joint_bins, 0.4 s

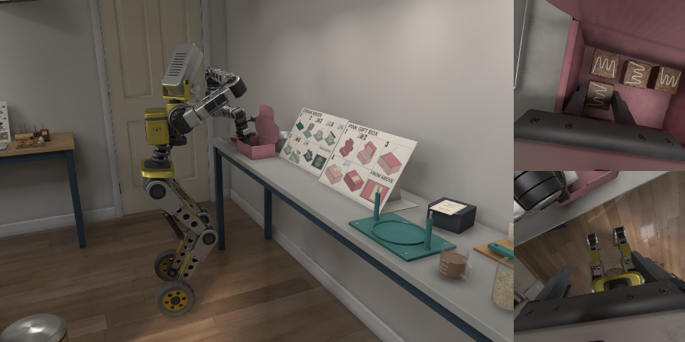R joints 121 7 -75 107 -55 97 -74, 240 37 256, 0 0 -100, 0 -100 0, 110. L joints 79 35 -83 114 63 -93 87, 445 109 35, 32 5 -95, 17 -98 0, 44. Torso joints 327. Base. Camera -87 -2154 632, 23 92 -31, 97 -25 -1

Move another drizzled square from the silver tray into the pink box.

128 128 128 128 128 128 128 255 126 127 126 127 124 130 129 137 128 128 128 128
